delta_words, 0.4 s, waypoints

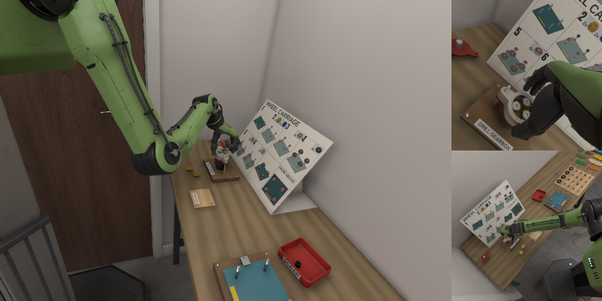R 44 435 802, 0 100 0, 86 0 50, 66, tips 15 6 125, 24 87 125, 7 87 125, -10 40 66. Base. Camera 533, 6 47 88, 99 -12 0

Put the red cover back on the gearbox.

R up 31 away 16 cw 1 open 1t500500500i500500500m500500500r500500500 B500500500
